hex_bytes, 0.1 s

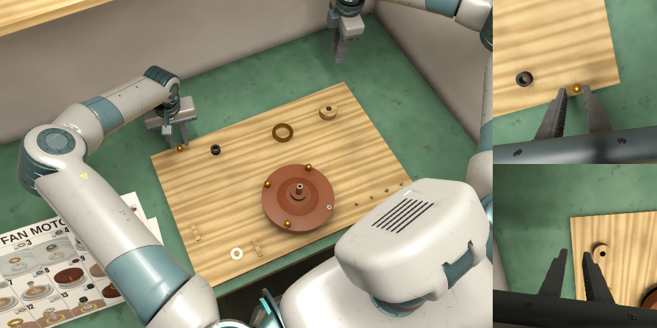R 227 951 823, 0 100 0, 20 0 -98, 27. L -217 1060 613, 0 100 0, -96 0 -27, 27. Base. Camera 1128, -2 89 45, 100 3 0

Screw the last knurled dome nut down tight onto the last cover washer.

800800800800800800CAE7FF80080080680D7F6C91800800800
